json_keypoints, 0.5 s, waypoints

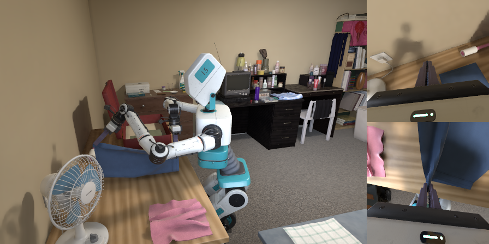R 264 139 150, -4 13 -99, 32 -94 -14, 6. L 681 277 261, 70 8 -71, 12 -99 0, 4. Base. Camera 85 1379 783, 10 -94 -34, -100 -10 -2
{"right": {"points": [268.6, 123.2, 268.8, 259.4, 151.3, 151.8, 267.8, 126.8, 148.2]}, "left": {"points": [596.9, 267.1, 346.0, 682.6, 265.1, 261.1, 679.8, 289.1, 261.1]}, "base": [0.0, 0.0, 0.000]}

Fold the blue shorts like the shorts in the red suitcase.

{"right": {"points": [268.6, 122.9, 268.9, 259.4, 150.0, 151.7, 267.1, 127.5, 148.4]}, "left": {"points": [597.3, 267.0, 346.0, 683.2, 264.2, 261.3, 680.2, 289.9, 261.3]}}
